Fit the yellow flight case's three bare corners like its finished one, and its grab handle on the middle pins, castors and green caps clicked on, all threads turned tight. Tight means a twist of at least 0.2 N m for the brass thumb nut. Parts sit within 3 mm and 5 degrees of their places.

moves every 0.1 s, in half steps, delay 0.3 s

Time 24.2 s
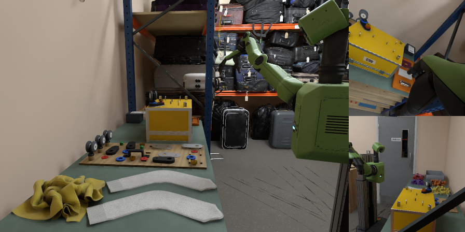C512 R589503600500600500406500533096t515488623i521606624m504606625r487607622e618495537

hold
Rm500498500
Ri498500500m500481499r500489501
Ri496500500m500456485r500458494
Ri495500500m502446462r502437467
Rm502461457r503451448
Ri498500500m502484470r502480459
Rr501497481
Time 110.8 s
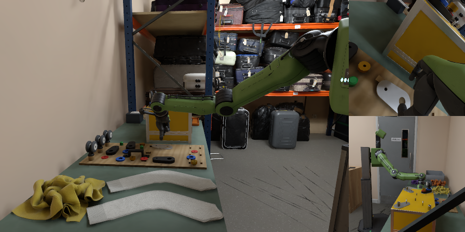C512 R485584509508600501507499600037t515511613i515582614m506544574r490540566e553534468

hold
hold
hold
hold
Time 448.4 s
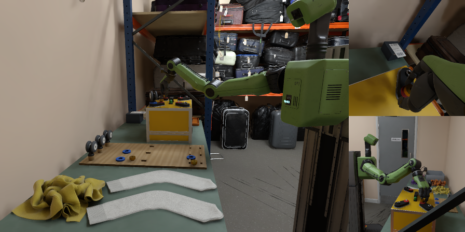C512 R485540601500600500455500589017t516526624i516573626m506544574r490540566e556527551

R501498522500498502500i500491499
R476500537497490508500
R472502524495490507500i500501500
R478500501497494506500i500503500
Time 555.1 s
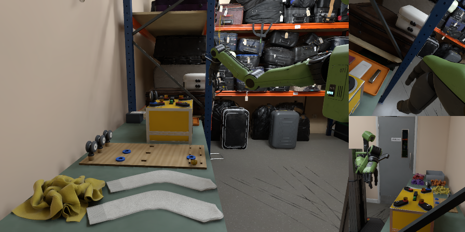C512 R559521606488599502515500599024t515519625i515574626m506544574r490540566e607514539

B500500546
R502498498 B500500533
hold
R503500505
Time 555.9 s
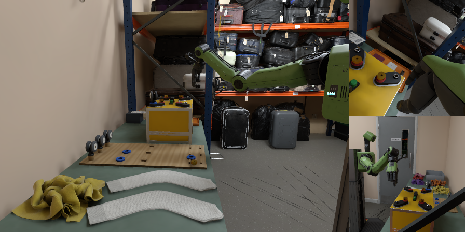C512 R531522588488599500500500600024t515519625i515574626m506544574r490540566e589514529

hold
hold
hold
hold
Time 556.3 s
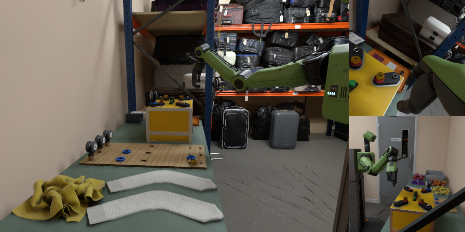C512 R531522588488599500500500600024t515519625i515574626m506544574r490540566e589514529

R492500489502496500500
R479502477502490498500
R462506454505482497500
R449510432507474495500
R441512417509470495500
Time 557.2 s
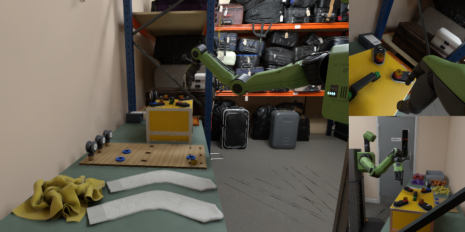C512 R520524574491600503482495598024t515519625i515574626m506544574r490540566e585520524

R461518403507468497500
R466518402504468499500
R470518399504468499500
R476518398504468499500
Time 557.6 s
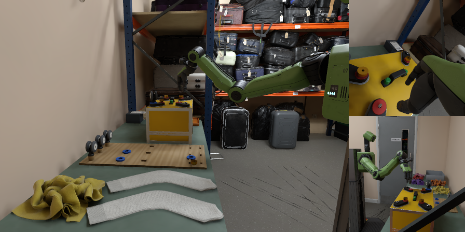C512 R510528554493599507458491590024t515519625i515574626m506544574r490540566e580528516

R481518396504468499500
R487518397504468501500
R493518396504468501500
R499518395502468500500
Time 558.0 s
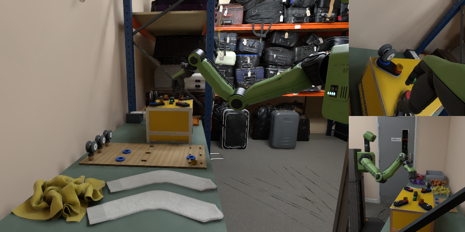C512 R504532533492599510437488577024t515519625i515574626m506544574r490540566e578537508

R505516394502468502500
R511514395502468502500
R517514395501468504500
R523512396501468504500
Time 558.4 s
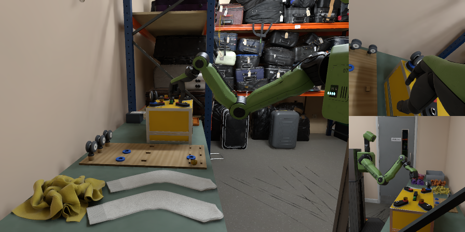C512 R502536511489599511421485559024t515519625i515574626m506544574r490540566e577545498

R529510397499468506500
R535508400499470506500
R540508403499470506500
R546506408497472508500
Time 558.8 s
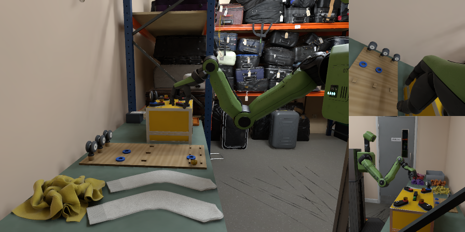C512 R506539488484598509409481538024t515519625i515574626m506544574r490540566e578554487

R547512416497474506500
R535534440497480495500
R520560462498488484500
R507582481497496475500
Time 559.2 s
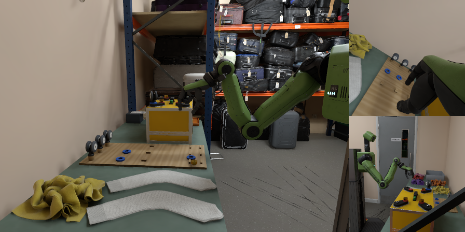C512 R515541465476597503404475514024t515519625i515574626m506544574r490540566e584565471

R499598494498500471500
R496604499499500476500
R496600499500500484500
R498590498499500490500
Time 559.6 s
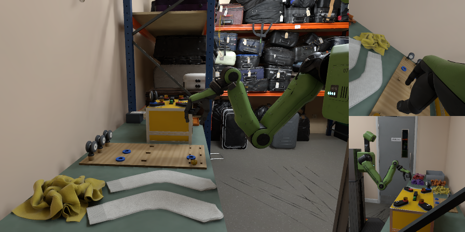C512 R520552458486599500401486507024t515519625i515574626m506544574r490540566e589569466

R500574498
R502548500
R502524500
R500508500
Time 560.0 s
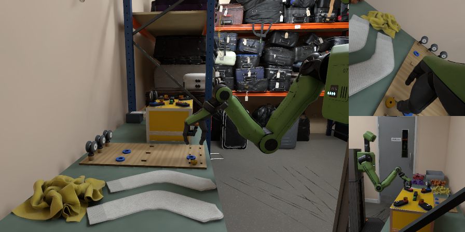C512 R519574458500600500400500507024t515519625i515574626m506544574r490540566e597574466

R500502500
hold
hold
hold
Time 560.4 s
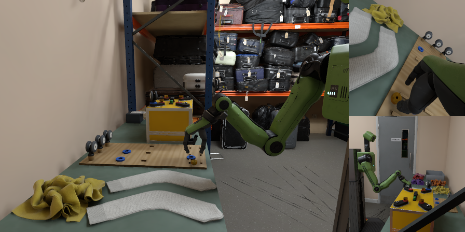C512 R520581458500600500400500507024t515519625i515574626m506544574r490540566e602577466

R500508500
R498518500
R500530500
R500540500
R500540500500498500500
R500532500
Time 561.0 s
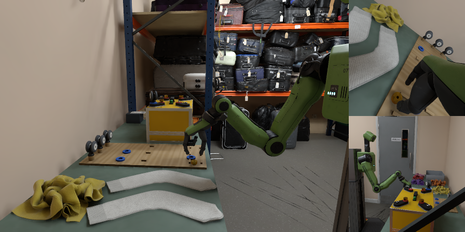C512 R520583458500600500400500507024t515519625i515574626m506544574r490540566e602577466

R500520500
R500510500
hold
hold
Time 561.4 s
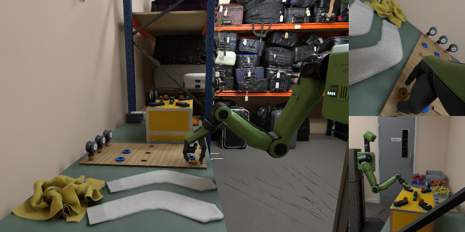C512 R520591458500600500400500506024t515519625i515574626m506544574r490540566e607579467

hold
Rt501500500
hold
hold
R500502500
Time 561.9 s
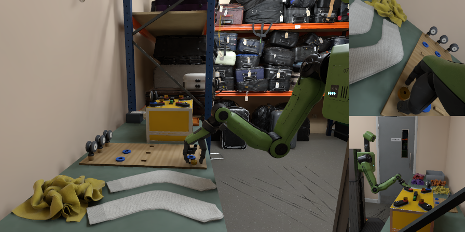C512 R520592458500600500400500506024t515519624i515574626m506544574r490540566e607579467

R500494500t501500500
R500472500
R500450500500502502500
R500450500
R500464500
R500482500
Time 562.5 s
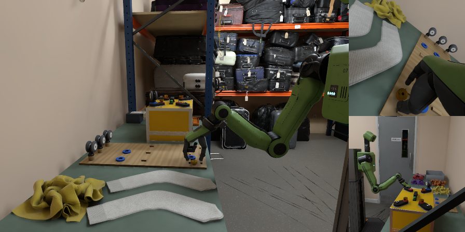C512 R520588458500600500400500507024t515519624i515574626m506544574r490540566e606579467

R500494500
hold
hold
hold
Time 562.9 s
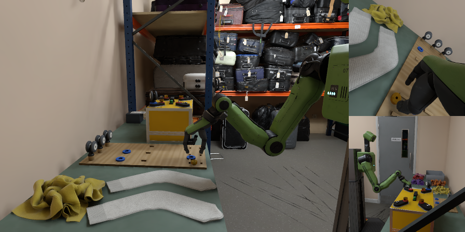C512 R520581458500600500400500507024t515519624i515574626m506544574r490540566e602577467

R500508500
R500518500
R500532500
R500542500500498498500
R500540500
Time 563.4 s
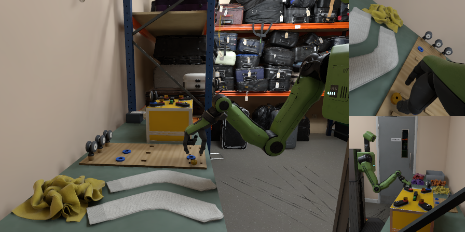C512 R520582458500600500400500507024t515519624i515574626m506544574r490540566e602577467

R500532500
R502522500
R500512500
R500508500
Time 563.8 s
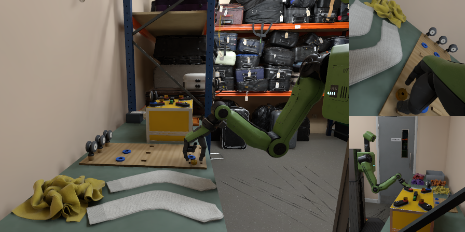C512 R519590458501600500400501506024t515519624i515574626m506544574r490540566e605579467

hold
hold
hold
hold
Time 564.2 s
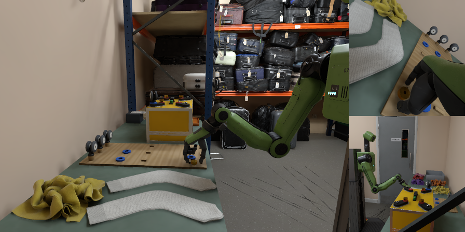C512 R520592458500600500400500506024t515520624i515574626m506544574r490540566e607579467

R500502500
R500494500
R500470500
R500448500500502502500
R500452500
R500468500
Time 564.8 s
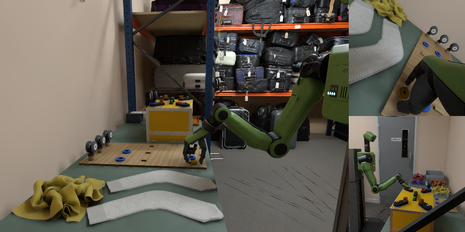C512 R520591458501600500400501506024t515519624i515574626m506544574r490540566e606579467

R500482500
hold
hold
hold
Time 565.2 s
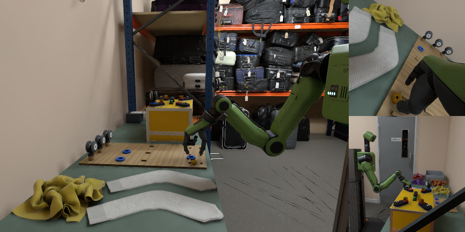C512 R520582458500600500400500507024t515519624i515574626m506544574r490540566e602577467

hold
R500498500
R500490500e500490500
R500480500e500478500
R500470500e500468500
R500462500e498462500
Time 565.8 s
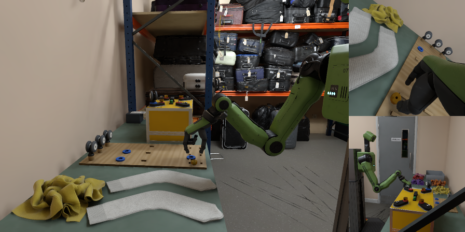C512 R520581458500600500400500507024t515519624i515574626m506544574r490540566e602577467

R500452500e494458499
R500450500e494458499
R500456500e498458500
R500458500e500458500
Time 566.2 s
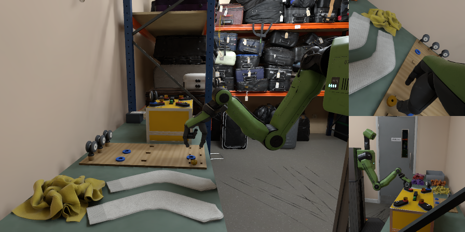C512 R520573458500600500400500507024t515519624i515574626m506544574r490540566e601570467

R500458500e500458500
R500462500e500460500
R500462500e500460500
R500462500e502460500
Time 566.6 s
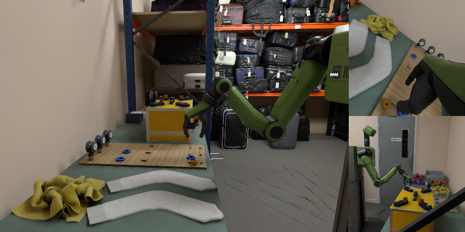C512 R520563458500600500400500507024t515519624i515574626m506544574r490540566e600561466

R500458500e500458500
R502458500e500458500
R500460500e500458500
R500460500e500458500
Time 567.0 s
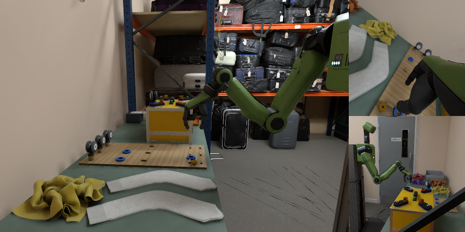C512 R519555458500600500400500507024t515519624i515574626m506544574r490540566e600552466

R500460500e500458500
R500456500e498458500
R500458500e500458500
R500456500e500458500
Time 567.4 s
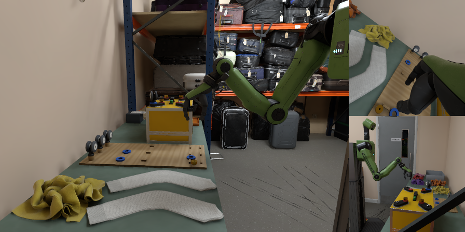C512 R520544458500600500400500507024t515519624i515574626m506544574r490540566e601541467

R500460500e500460500
R500462500e500460500
R500464500e502460500
R500466500e504460501
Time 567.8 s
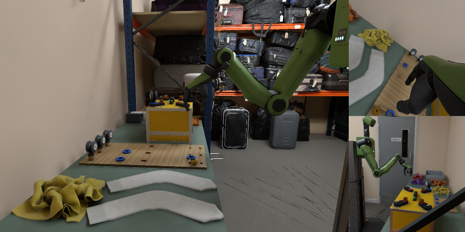C512 R520536458500600500400500507024t515519624i515574626m506544574r490540566e600534467

R502474500e506466501
R502486500e504480501
hold
hold
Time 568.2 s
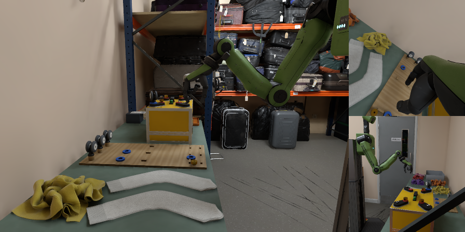C512 R519528458500600500400500507024t515519624i515574626m506544574r490540566e601525467

hold
B500500505
B500500516
B500500530
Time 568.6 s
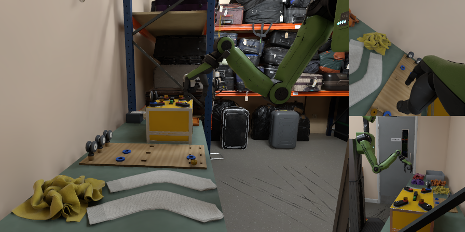C512 R520528458500600500400500507024t515519624i515574626m506544574r490540566e602523467

R499498496 B500500544
B500500555
R499500496 B500500563
B500500569
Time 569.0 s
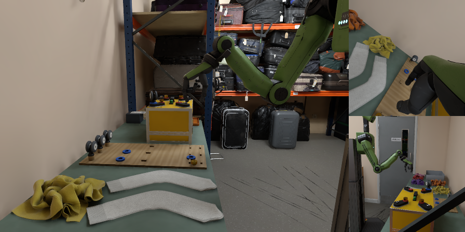C512 R518527450500600500400500501024t515519624i515574626m506544574r490540566e600523464

B500500573
B500500575
B500500573
B500500570
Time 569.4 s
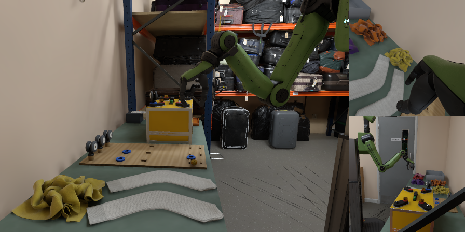C512 R515527421500600500402500481024t515519624i515574626m506544574r490540566e593523452

B500500564
B500500555
B500500545
B500500532
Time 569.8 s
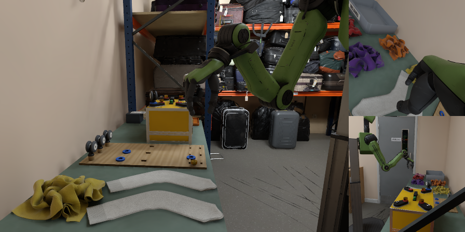C512 R519527386500600500409500458024t515519624i515574626m506544574r490540566e587523433

R500500502 B500500519
hold
hold
hold
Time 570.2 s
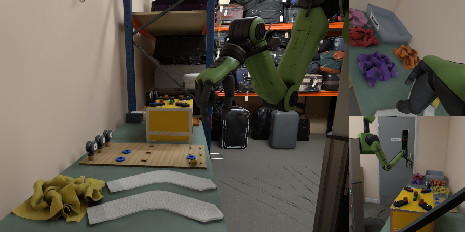C512 R523527372500600500414500450024t515519624i515574626m506544574r490540566e586523426

hold
hold
R499506504500504498500
R499514510499510494500
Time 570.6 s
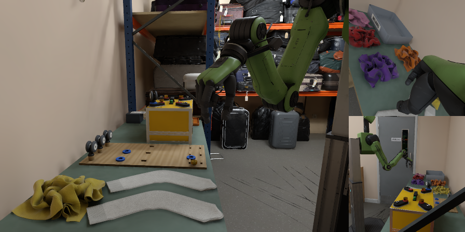C512 R523527371500600500414500449024t515519624i515574626m506544574r490540566e586523425

R497526520499518490500
R494536527500526486500
R493542531501532482500
R495546534501534482500
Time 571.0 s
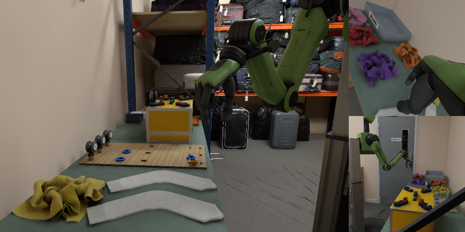C512 R523530373503600499411502454024t515519624i515574626m506544574r490540566e586523426

R495544536500534484500
R495542538500534486500
R496540540502536488500
R496540542502536488500
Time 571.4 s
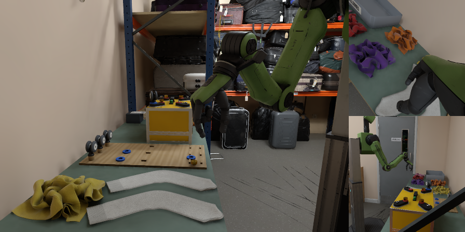C512 R522539380516599497404515476024t515519624i515574626m506544574r490540566e585523431

R494540544504536488500
R493540546504536488500
R495538546503536490500
R495536548505538493500
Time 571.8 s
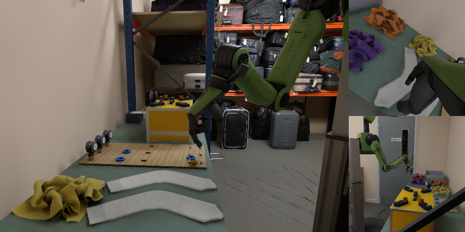C512 R522548388524597493403524503024t515519624i515574626m506544574r490540566e585524437

R497534548505538495500
R497534550505536495500
R497532550507536495500
R495530552507538497500
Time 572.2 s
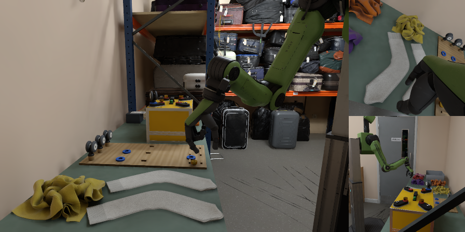C512 R521556398528595488410530530024t515519624i515574626m506544574r490540566e584524442

R496528554506538499500
R498528556508536499500
R498526556508536499500
R498526558510536501500
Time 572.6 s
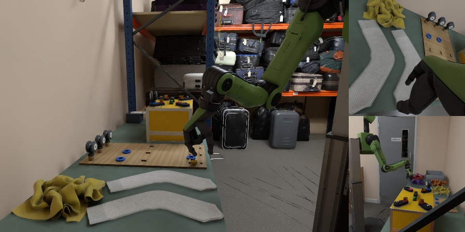C512 R520563408527595485423531556024t515519624i515574626m506544574r490540566e584523448

R497524560510538501500
R500522559510536503500
R499518561512536504500
R501518561511536506500
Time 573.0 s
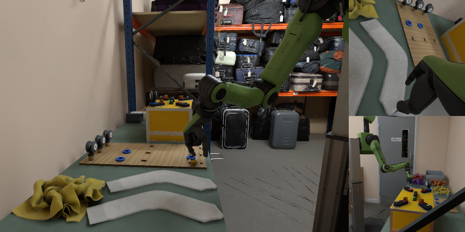C512 R519570422521596484445525579024t515519624i515574626m506544574r490540566e583522455

R501516563511536506500
R501514563513534506500
R501512565513534508500
R503512565513534510500
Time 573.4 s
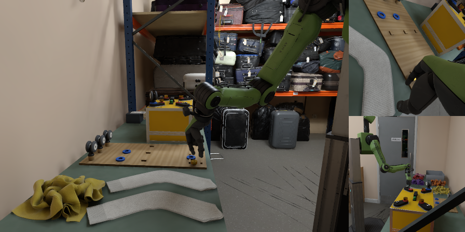C512 R519574436514598487468516593024t515519624i515574626m506544574r490540566e583521460

R505510563515534510500
R505508561515532508500
R503512549511524508500
R501518535507518507500
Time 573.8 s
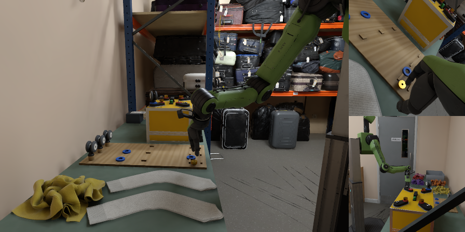C512 R519577450504600495492505600024t515519624i515574626m506544574r490540566e582520465

R501518518
R501512506
R502506500500500500500
hold
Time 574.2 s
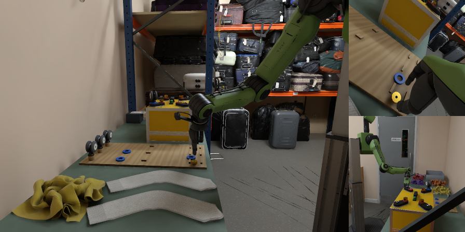C512 R520580458500600500506500600024t515519624i515574626m506544574r490540566e582519467

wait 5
R498500500
hold
hold
R500498498
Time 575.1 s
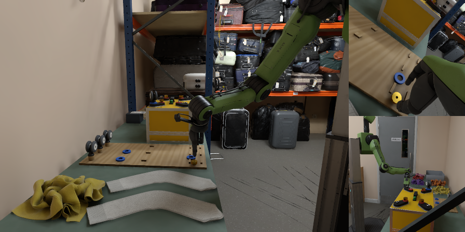C512 R520581458500600500506500600024t515519624i515574626m506544574r490540566e582519467

hold
R500502500
R500508500500504500500
R500516500500510500500
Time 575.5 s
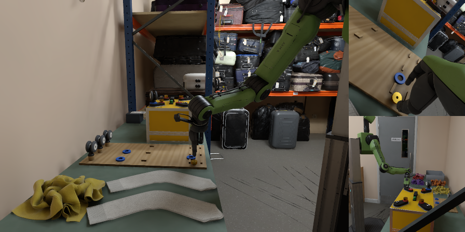C512 R520581458500600500506500600024t515519624i515574626m506544574r490540566e582519467

R500530500500516500500
R502540500500520500500
R502538498500520500500
R502530498500516500500
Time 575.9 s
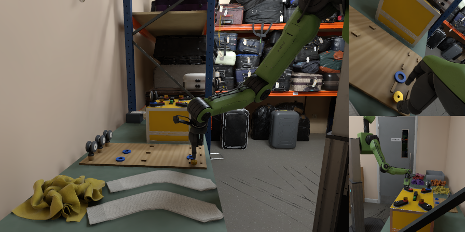C512 R520584458500600500511500599024t515519624i515574626m506544574r490540566e582519465

R500518500500508500500
R500510500500504500500
hold
hold
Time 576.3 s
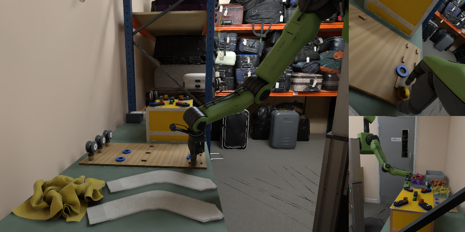C512 R520592458500600500524500597024t515519624i515574626m506544574r490540566e579519459

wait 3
Rt500505500i500494500
hold
Rt500505500i500494500
Rt500504500i500494500
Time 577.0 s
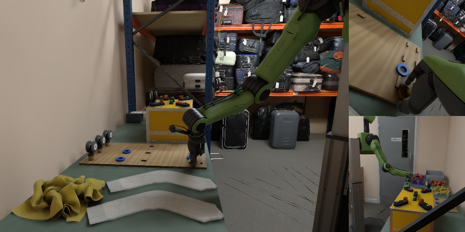C512 R520592458500600500525500597024t515519624i515574626m506544574r490540566e578519458

Rt500504500i500494500
Rt499504500i500494500
Rt499500500i500497499
Rt500508498i501490497m500500499r500500499
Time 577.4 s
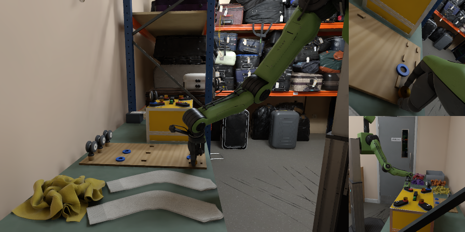C512 R520592458500600500525500597014t516526624i516566626m506544574r490540566e578519458

Rt502517495i503483494m500500497r500500497
Rt502523493i503479493
R500498500i503480492m500500497r500500497
R500492500500496500500t502522493i503479492m500500497r500500497
